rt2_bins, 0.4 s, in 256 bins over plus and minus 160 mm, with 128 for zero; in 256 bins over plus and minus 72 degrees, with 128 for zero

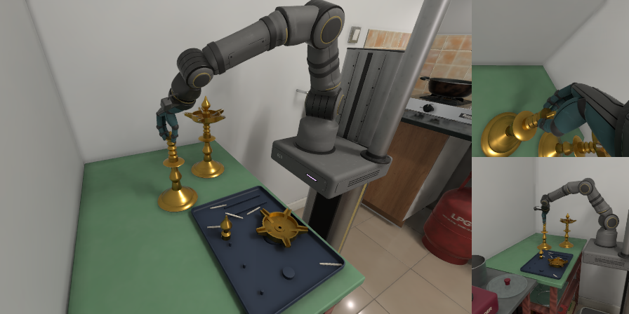R 554 -84 222, 0 0 -100, 38 -92 0, 20, tips 13 24 104, 19 55 105, 3 58 105. Base. Camera 664 483 467, -44 -76 -48, -88 48 4

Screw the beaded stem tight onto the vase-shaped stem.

0 129 128 128 128 128 91 241 128 128 128 128 128 128 128 128 128 128 128 128
